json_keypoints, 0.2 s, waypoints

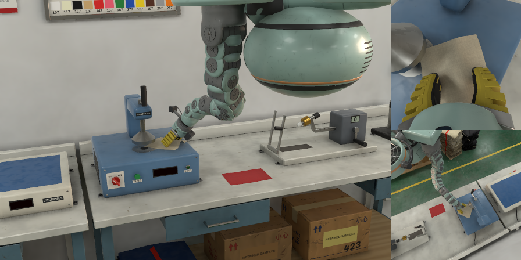R 599 -254 949, 66 -8 -75, -11 -99 2, 54. Camera -294 1224 1520, 45 -85 -29, -89 -46 -3
{"arm": {"points": [520.0, -243.5, 1038.2, 603.3, -216.7, 948.1, 595.5, -290.4, 949.5]}}

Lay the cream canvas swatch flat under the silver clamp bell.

{"arm": {"points": [520.1, -243.3, 1043.3, 603.2, -217.4, 953.0, 595.6, -289.8, 954.5]}}
